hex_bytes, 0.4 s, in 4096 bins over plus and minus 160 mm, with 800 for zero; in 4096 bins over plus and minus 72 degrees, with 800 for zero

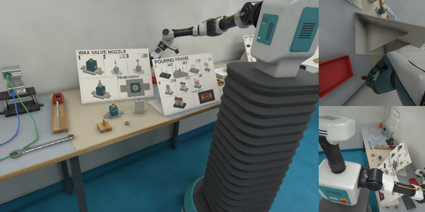R -38 448 1434, -42 87 24, -42 5 -91, 0, tips 16 36 124, 16 54 125, 7 45 63, -10 43 56, -22 42 51. Base. Camera 1382, 2 47 88, 100 -5 0

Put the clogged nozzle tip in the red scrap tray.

A597318587BA7EF7EBFFF800800800800800800800800800800800800800800800800800800
